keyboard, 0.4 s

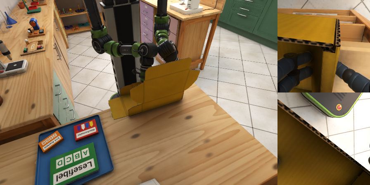R 31 588 662, 13 96 25, 39 -29 87, 126, tips 0 -74 146, 12 73 147, -12 73 147. L 174 598 677, -6 97 -24, 94 13 31, 26, tips 0 20 144, 12 -25 146, -12 -22 146. Base. Camera 1407, -3 69 72, 100 5 0

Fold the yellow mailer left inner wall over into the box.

R> x11 L> d3 w1 k3 e2 j9 x21 thumb 0 -6 -2 index 0 5 -1 middle 0 5 -2
